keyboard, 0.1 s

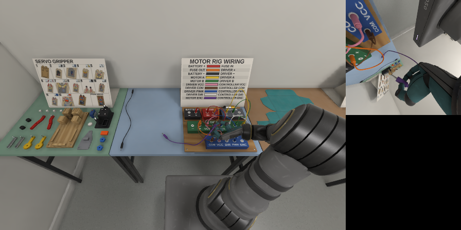R 173 495 340, -62 6 79, -72 38 -59, 0, tips 16 32 89, 15 50 90, 5 38 53. Base. Head 0 52. Camera 701, 0 79 62, 100 0 0

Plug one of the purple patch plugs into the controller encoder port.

> d18 f4 w2 k5 e4 j3
